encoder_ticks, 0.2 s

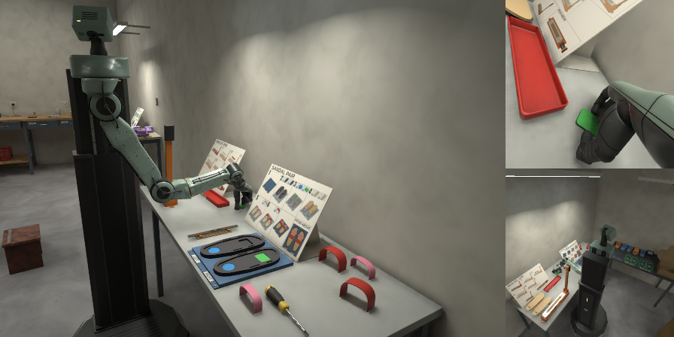R joints -85 22 82 26 -76 -44, 35 611 -2, 0 1 -100, -62 78 1, 25, tips 22 26 129, 22 87 130, 8 52 90, -13 48 79. Torso joints 632. Base. Camera 1456 -144 644, -84 48 -26, 50 87 1
1083,2296,2979,2338,1184,1548,25,22,26,129,22,87,130,8,52,90,-13,48,79,632,0,0,2048

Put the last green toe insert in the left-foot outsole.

1082,2296,2978,2337,1184,1548,22,22,27,129,22,82,130,8,52,90,-13,48,79,632,0,0,2048
